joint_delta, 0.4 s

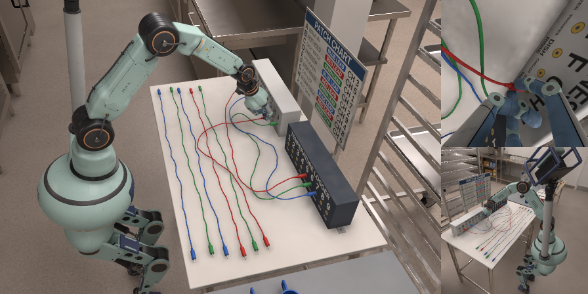R joints -10 26 96 -13 24 18, 599 95 59, 43 1 -90, 90 3 43, 17, tips 0 28 100, 11 2 143, -10 1 142. Torso joints 222. Base. Camera 131 -1050 1037, 18 71 -68, 97 -24 0

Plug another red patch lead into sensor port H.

R501508485505506494485i484497491m516498491
